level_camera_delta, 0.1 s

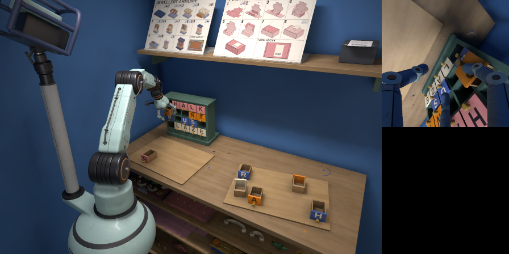R -190 672 1456, 21 93 31, 54 -37 75, 71, tips 0 -43 146, 38 22 147, -37 22 147. Base. Camera 871, -3 47 88, 100 6 0

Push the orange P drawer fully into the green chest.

R509501516500500500500t500501500i501500500m500500500 B500500500
